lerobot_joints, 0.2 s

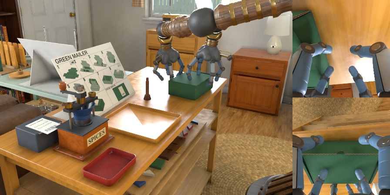R joints 32 73 -101 113 61 -86 43, 599 -36 89, 14 -1 -99, 76 65 10, 128, tips 0 -73 179, 72 0 179, 0 75 179, -73 0 179. L joints 15 73 -92 62 87 -69 -98, 800 -47 62, -2 -28 -96, 81 57 -18, 70, tips 0 45 178, 45 0 179, 0 -45 179, -44 0 178. Torso joints 351. Base. Camera 165 1340 537, 46 -81 -37, -87 -50 0
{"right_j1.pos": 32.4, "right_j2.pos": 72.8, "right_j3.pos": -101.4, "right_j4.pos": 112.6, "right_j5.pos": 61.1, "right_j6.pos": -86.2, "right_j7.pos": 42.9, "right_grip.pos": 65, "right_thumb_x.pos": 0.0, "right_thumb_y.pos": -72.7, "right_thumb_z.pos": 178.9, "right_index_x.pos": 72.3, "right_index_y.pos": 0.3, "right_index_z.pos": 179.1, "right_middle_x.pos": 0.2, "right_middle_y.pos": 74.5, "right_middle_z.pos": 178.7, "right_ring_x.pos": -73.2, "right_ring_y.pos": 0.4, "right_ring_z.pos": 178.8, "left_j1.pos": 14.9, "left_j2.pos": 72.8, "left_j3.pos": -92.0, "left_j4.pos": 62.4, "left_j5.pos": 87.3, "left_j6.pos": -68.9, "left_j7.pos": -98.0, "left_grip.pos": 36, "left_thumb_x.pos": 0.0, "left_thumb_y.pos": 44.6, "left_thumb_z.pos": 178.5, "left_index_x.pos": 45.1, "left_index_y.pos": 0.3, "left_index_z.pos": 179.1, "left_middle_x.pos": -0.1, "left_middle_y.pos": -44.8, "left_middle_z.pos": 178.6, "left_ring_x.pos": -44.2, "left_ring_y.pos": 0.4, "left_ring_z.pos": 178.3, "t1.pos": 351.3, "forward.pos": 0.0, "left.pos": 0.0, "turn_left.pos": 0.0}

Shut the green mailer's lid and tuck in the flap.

{"right_j1.pos": 32.5, "right_j2.pos": 73.4, "right_j3.pos": -100.3, "right_j4.pos": 113.0, "right_j5.pos": 62.6, "right_j6.pos": -87.2, "right_j7.pos": 42.8, "right_grip.pos": 60, "right_thumb_x.pos": 0.0, "right_thumb_y.pos": -64.6, "right_thumb_z.pos": 178.9, "right_index_x.pos": 64.3, "right_index_y.pos": 0.3, "right_index_z.pos": 179.1, "right_middle_x.pos": 0.2, "right_middle_y.pos": 68.5, "right_middle_z.pos": 178.7, "right_ring_x.pos": -67.2, "right_ring_y.pos": 0.4, "right_ring_z.pos": 178.8, "left_j1.pos": 14.5, "left_j2.pos": 73.6, "left_j3.pos": -91.1, "left_j4.pos": 61.8, "left_j5.pos": 87.9, "left_j6.pos": -70.2, "left_j7.pos": -98.7, "left_grip.pos": 30, "left_thumb_x.pos": 0.0, "left_thumb_y.pos": 36.6, "left_thumb_z.pos": 178.5, "left_index_x.pos": 36.1, "left_index_y.pos": 0.3, "left_index_z.pos": 178.1, "left_middle_x.pos": -0.1, "left_middle_y.pos": -36.8, "left_middle_z.pos": 178.6, "left_ring_x.pos": -37.2, "left_ring_y.pos": 0.4, "left_ring_z.pos": 178.3, "t1.pos": 351.3, "forward.pos": -0.1, "left.pos": 0.0, "turn_left.pos": 0.0}
